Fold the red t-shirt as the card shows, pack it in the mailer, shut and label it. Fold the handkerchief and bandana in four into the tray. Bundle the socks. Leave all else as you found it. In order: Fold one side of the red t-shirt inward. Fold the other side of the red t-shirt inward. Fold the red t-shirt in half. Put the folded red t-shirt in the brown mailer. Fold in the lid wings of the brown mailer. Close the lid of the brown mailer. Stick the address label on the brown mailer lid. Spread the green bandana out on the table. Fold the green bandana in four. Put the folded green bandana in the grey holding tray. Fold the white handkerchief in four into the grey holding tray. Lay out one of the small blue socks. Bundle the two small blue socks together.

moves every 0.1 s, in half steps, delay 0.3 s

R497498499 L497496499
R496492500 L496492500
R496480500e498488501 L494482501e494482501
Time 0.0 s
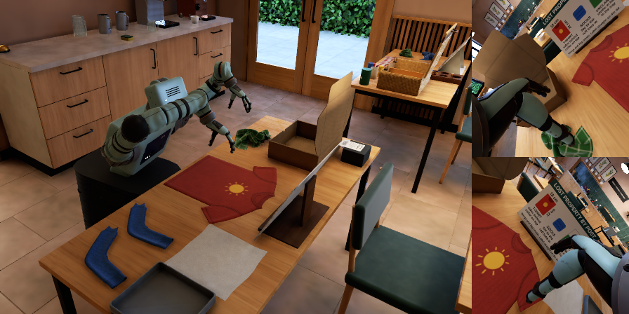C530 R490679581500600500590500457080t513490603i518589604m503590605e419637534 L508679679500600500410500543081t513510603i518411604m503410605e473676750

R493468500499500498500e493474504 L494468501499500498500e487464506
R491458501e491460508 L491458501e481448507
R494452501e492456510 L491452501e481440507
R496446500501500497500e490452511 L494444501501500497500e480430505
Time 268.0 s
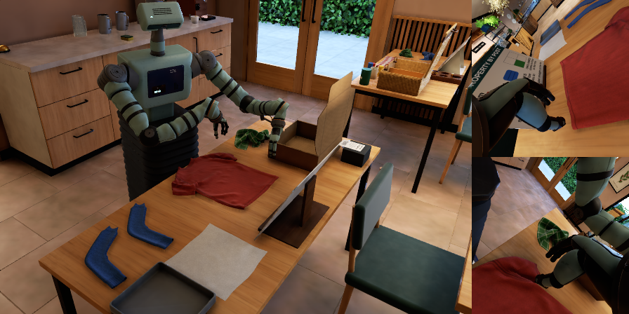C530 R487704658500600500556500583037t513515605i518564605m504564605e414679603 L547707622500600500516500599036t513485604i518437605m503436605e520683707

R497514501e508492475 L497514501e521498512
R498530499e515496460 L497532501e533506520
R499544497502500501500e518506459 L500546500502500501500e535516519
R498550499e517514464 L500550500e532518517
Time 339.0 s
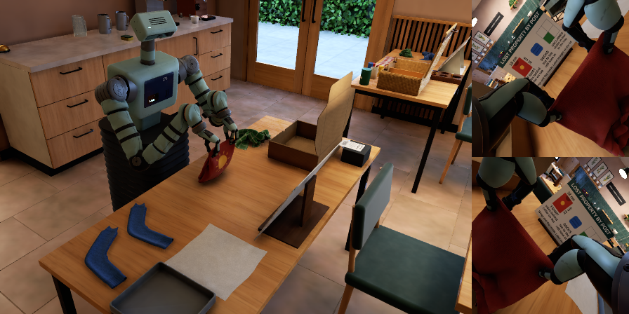C530 R482694600505600496591494458003t513525604i518541605m504542606e407701592 L501694628505600497429506570003t513474605i518459605m503459606e482701701

R507460496496500493500 L507460496496502493500e527474495
R504468496496498496500 L506468498498502494500e515484492
R500476497497498497500 L501476499497500497500e509490495
R499486499497500497500 L500486500497500497500e506496498
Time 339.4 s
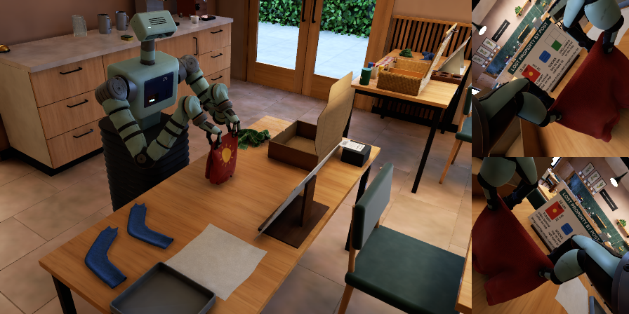C530 R484686599509599494591489459003t513525604i518541605m503542606e412697592 L503686626509599494430511571003t513474605i518459605m503459606e488695698

Le503498500
hold
hold
hold
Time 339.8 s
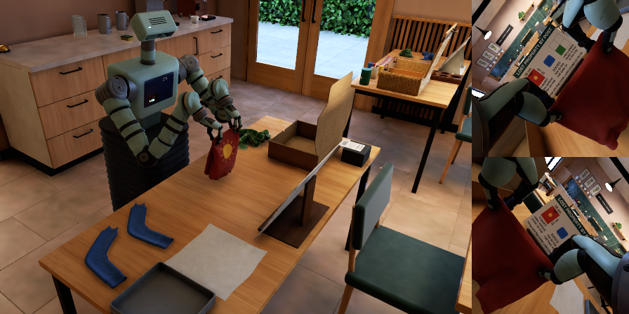C530 R485682598512599492591486460003t513526604i518541605m503542606e413696591 L504682626512599492431514571003t513474605i518459605m503459606e489694697

hold
hold
hold
hold
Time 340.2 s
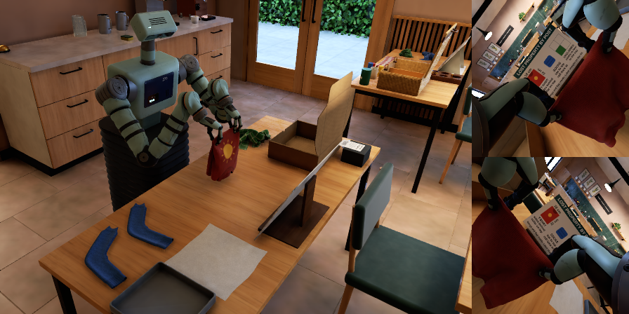C530 R485682598512599492591486460003t513526604i518541605m503542606e413696591 L504682626512599492431514571003t513474605i518459605m503459606e489694697

hold
hold
hold
hold
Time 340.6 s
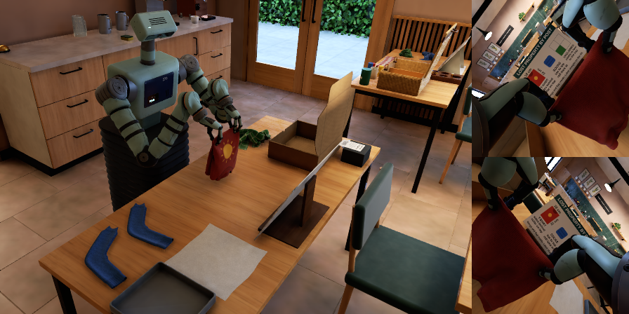C530 R485682598512599492591486460003t513526604i518541605m503542606e413696591 L504682626512599492431514571003t513474605i518459605m503459606e489694697

hold
hold
hold
hold
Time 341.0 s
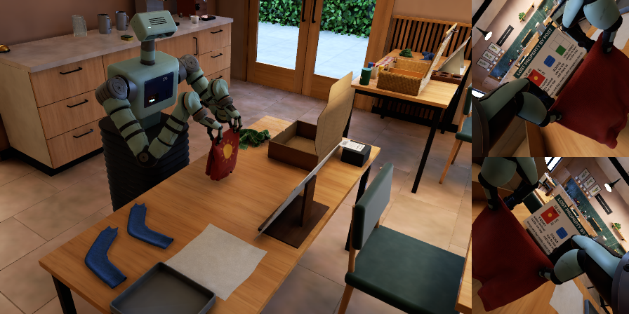C530 R485682598512599492591486460003t513526604i518541605m503542606e413696591 L504682626512599492431514571003t513474605i518459605m503459606e489694697

R499496501
hold
R499494501 L499494501
R500486500497498497500 L500486500497500497500
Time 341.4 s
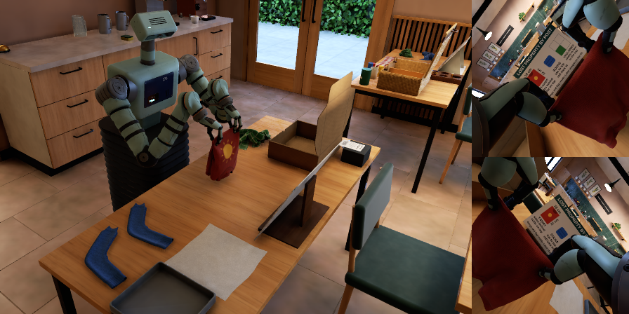C530 R485682598512599492591486460003t513526604i518541605m503542606e413696591 L504682626512599492431514571003t513474605i518459605m503459606e489694697

R503476497495498491500 L503476497495500491500
R509466495491498487500 L509466495491502487500
R512460492488498484500 L513460491488502484500
R515458490487498479500 L516458488487502479500
R519458488486498478500 L518460487484502476500
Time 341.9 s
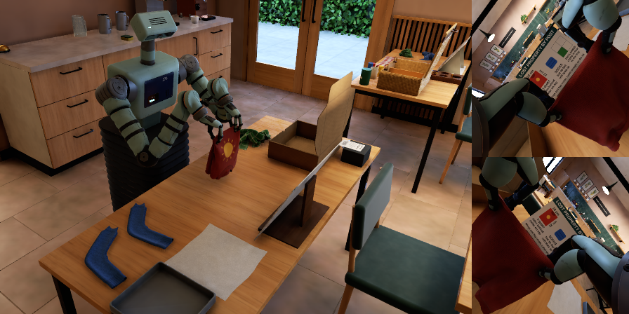C530 R486678597517598488590479462003t513526604i518541605m503542606e414694589 L505678624517598488432521571003t513474605i518459605m503459606e491692697

R522460486484498476500 L521460487483500475500
R522464483483500475500e486474459 L522464486482500476500
R522470483484500476500 L524470484483500478500
R519476486486500478500 L522476486486500481500
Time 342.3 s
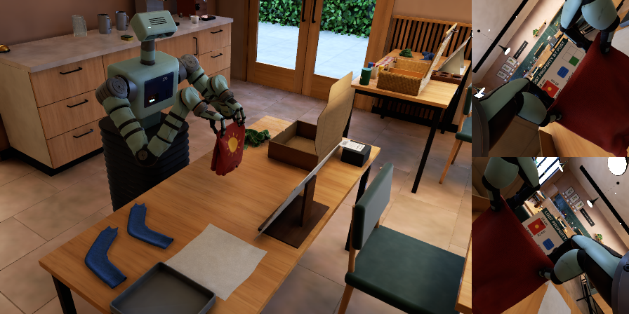C530 R492669594533592478586461466003t513526604i518541605m503542606e413690582 L510669621533592478438539568003t513474605i518458605m503458606e497687700

R516482488488500484500t505537481 L518482490488502484500
R512488492492500488500 L510486494492502488500
L503492497495500494500
R497496500 Lm502515491
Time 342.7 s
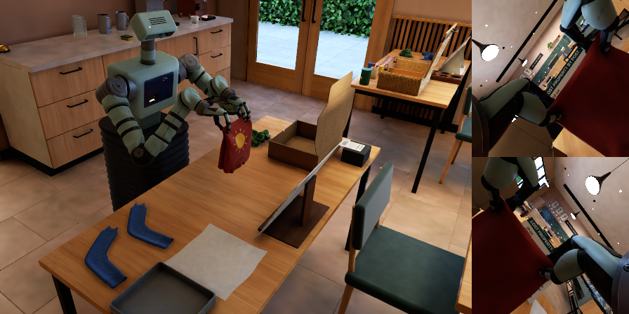C530 R496664590545584469579446471003t513526604i518541605m503542607e411686576 L515664617545584469444553563003t513474605i518458605m503458606e501684704

R497496500
hold
hold
hold
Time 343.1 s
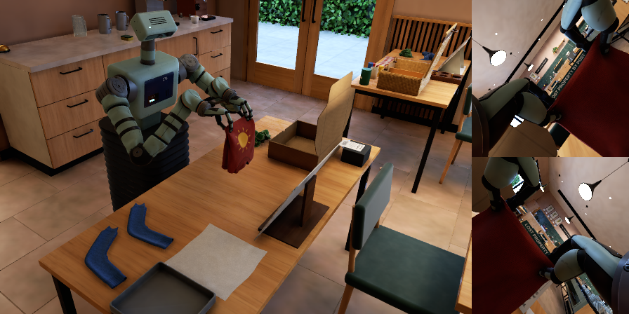C530 R498663589548581467577443472003t513526604i518541605m503542607e410686576 L516663617548581467446558562003t513473605i518458605m503458606e502683704

B500504501
B500511501
B501520500
B502528500
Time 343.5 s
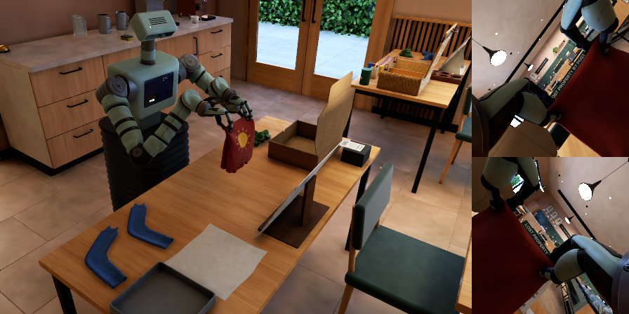C530 R498663589548581467577443472003t513526604i518541605m503542607e411686576 L516663617548581467446557562003t513473605i518458606m503458607e502683705

L506498510 B502536500
B502543500
B502549501
B502555501
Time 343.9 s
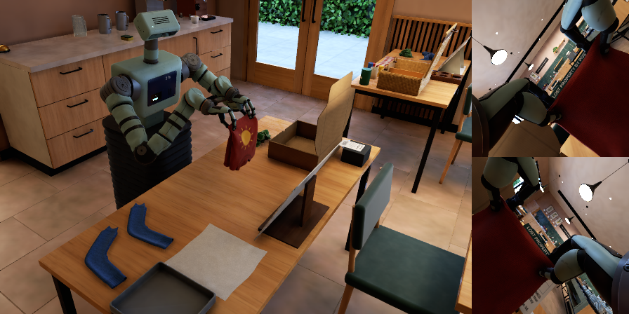C530 R504663597548581467577443472003t513526604i518541605m503542607e419686586 L523663625548581467446558562003t513473605i518458606m503458607e509683715

B503560501
B503564501
B503566500
B503568500
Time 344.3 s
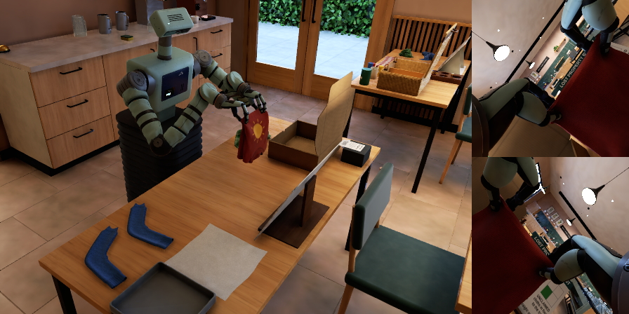C530 R518663616548581467577443472003t513526604i518541605m503542607e433686605 L537663643548581467446557562003t513473605i518458606m503458607e524683734

B503568501
B503567501
B503566501
B503563501
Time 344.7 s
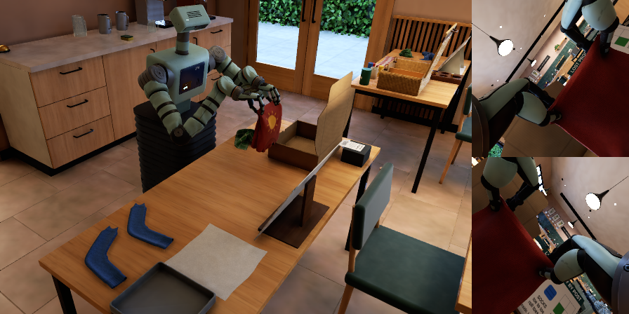C530 R537663640548581467577443472003t513526604i518541605m503542607e451686629 L555663667548581467446557562003t513473605i518458606m503458607e542683758

B503559501
B502554500
B502548500
B502541501
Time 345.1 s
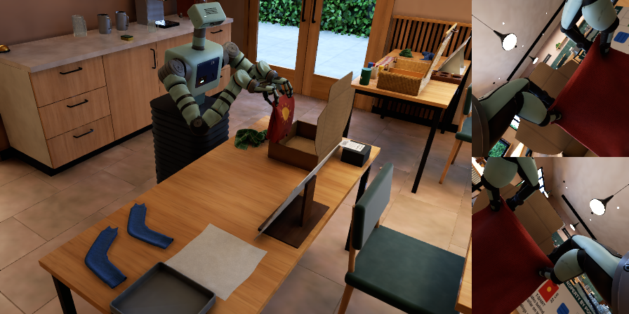C530 R554663664548581467577443472003t513526604i518541605m503542607e469686652 L573663691548581467446558561003t513473605i518458606m503458607e559683781

B501534501
B501526500
B501518500
B501509500
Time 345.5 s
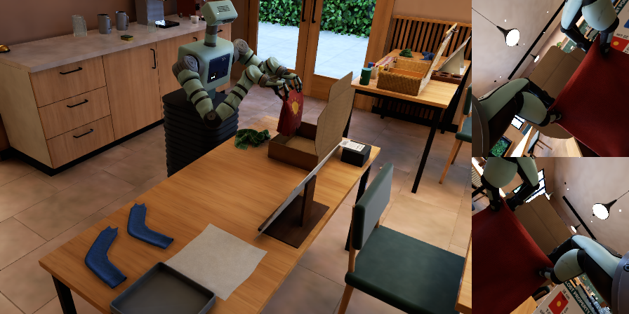C530 R567663681548581467577443473003t513526604i518541605m503542607e480686667 L585663708548581467446558561003t513473605i518458606m503458607e570683796

hold
hold
hold
hold
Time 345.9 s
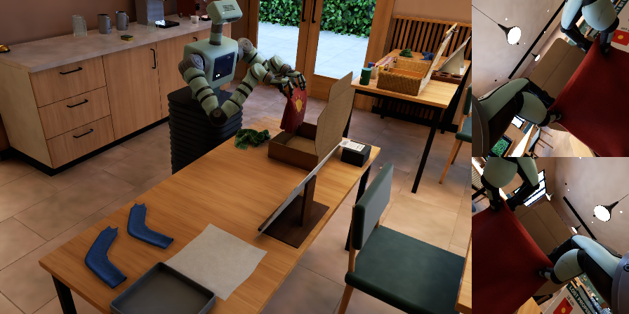C530 R571663686548581467577443473003t513526604i518541605m503542607e483686671 L589663713548581467446558561003t513473605i518458606m503458607e573683800

hold
hold
hold
hold
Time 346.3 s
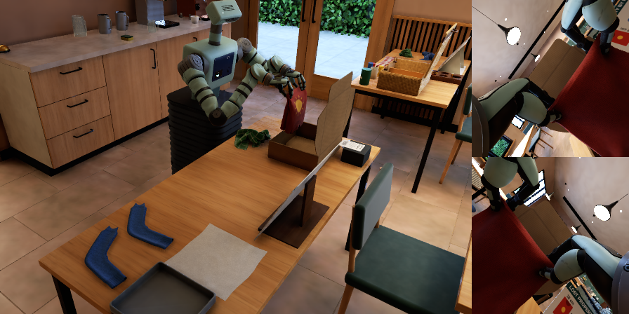C530 R570663685549581468577443472003t513526604i518541605m503542607e483686671 L589663713549581467446558561003t513473605i518458606m503458607e573683800

hold
hold
hold
hold
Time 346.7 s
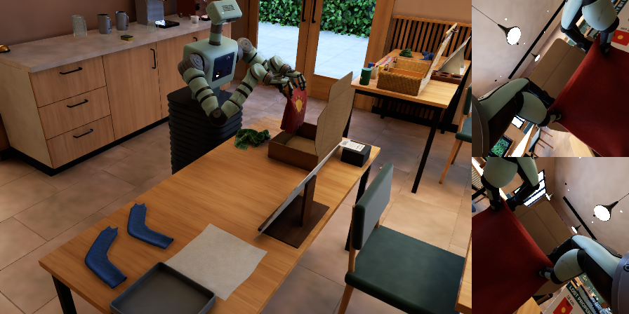C530 R570663685549581467577443472003t513526604i518541605m503542607e483686671 L589663713549581467446557561003t513473605i518458606m503458607e573683800

hold
hold
hold
hold
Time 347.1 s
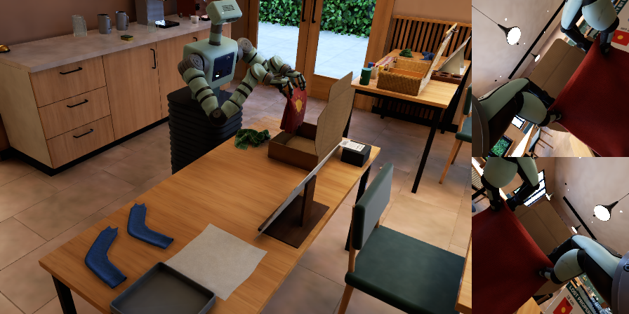C530 R570663685549581467577443472003t513526604i518541605m503542607e483686671 L589663713549581467446557561003t513473605i518458606m503458607e573683800

R505496496499500498500 L505498496499500498500
R511498491496500495500 L512498490497500497500
R517500483495500494500 L518498484496500493500
R523500478495500491500 L524500479495500491500
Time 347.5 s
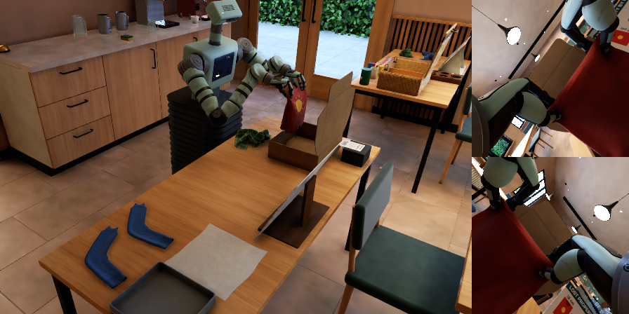C530 R571663685549581467577443473003t513526604i518541605m503542607e483685671 L589663712549581467446558561003t513473605i518458606m503458607e573683800

R529502475495500491500 L529504475495502491500
R530506474494500490500 L530506474494502490500
R530508474494500490500 L533506474492502491500
R530508474494500490500 L533508474492502491500e510486502
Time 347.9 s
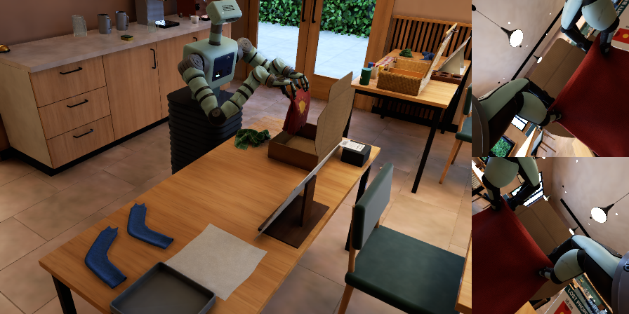C530 R576664680552577464574438474003t513526604i518541605m503543607e482683668 L594664708552578465449562560003t513473605i518458606m503458607e575681800

R530510474494500490500 L532510475494500490500e507486499
R529512475493500492500 L530510477494500490500e505492496
R530512477493500492500 L530512477493500492500e502494493
R532514475495500491500 L530516477493500492500
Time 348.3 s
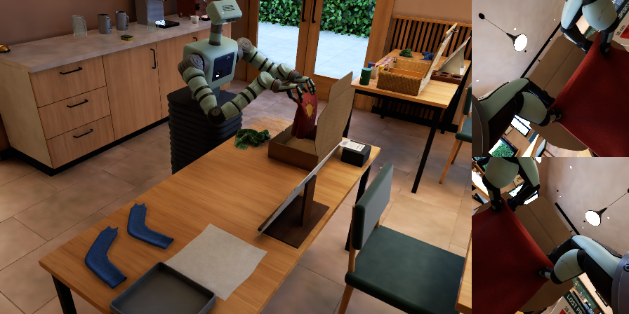C530 R584667673558571460569431478003t513527604i518542605m503543607e481682666 L603667701558571461454569557003t513473605i518457606m503458607e576678800

R531518478495498491500 L532520475493502492500
R530524477495498491500e506496500 L531522478493502492500
R529526478495500491500e508496503 L530526479495500491500
R527528479496500493500 L527528479496500493500
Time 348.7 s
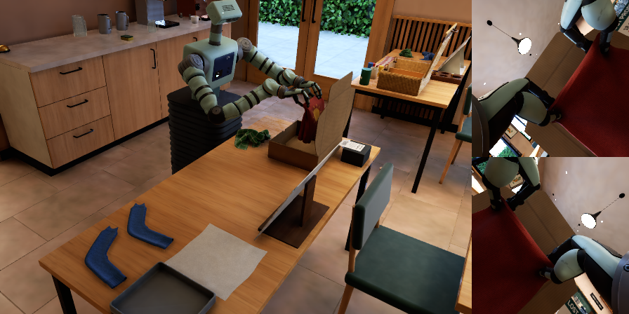C530 R591670668561567457566427480003t513527604i518542605m503543607e482681666 L609670695562567458458573554003t513473605i518457606m503458607e576677798

R525530483496500495500 L524528482495500494500
R522532486496500495500 L519530486495500494500
R516532488498500494500 L518534490496500495500
R513534491498500494500 L516536491497500497500
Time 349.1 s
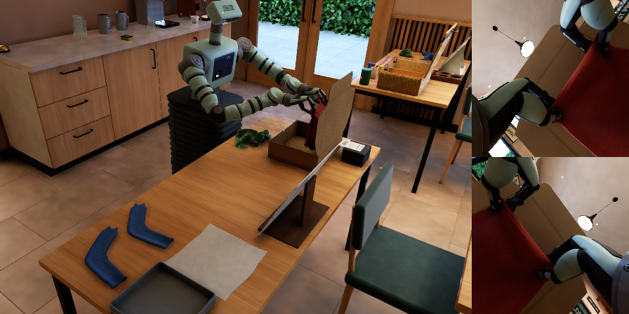C530 R598676663565562455562423483003t513527604i518542605m503543607e484681668 L617676690565562456462577552003t513473605i518457606m503458607e575678795

R511536491 L512536492497500497500
R508534493497500497500 L509532495497500497500e492506488
R505526496 L503526497e495502491
R503518500 L502518499
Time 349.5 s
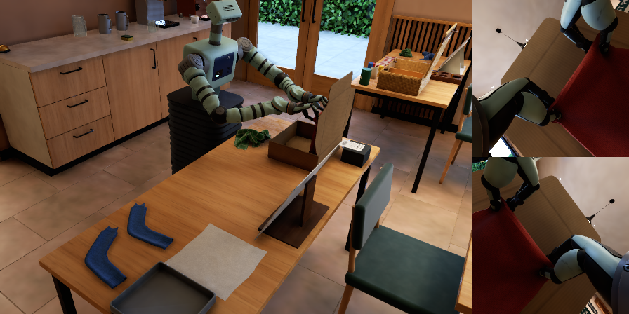C530 R602685660567559454559421484003t513527604i518542605m503543607e486684671 L621685687567559454464579550003t513473605i518458606m503457607e572681793

R498506501
hold
hold
hold
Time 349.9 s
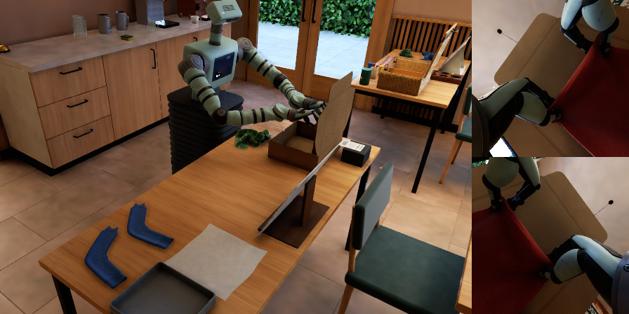C530 R604691659567558453558420485003t513527604i518542605m503543607e486686673 L622690686567558454465580549003t513473605i518458606m503457607e571681792

L500498503
hold
L497496503499500498500
R497494500
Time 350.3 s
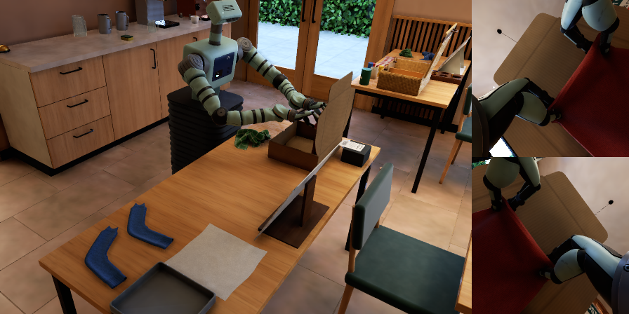C530 R603691659567558453558420485003t513527604i518542605m503543607e486686673 L622690686567558454465580549003t513473605i518458606m503457607e571681792

hold
hold
R498496501
hold
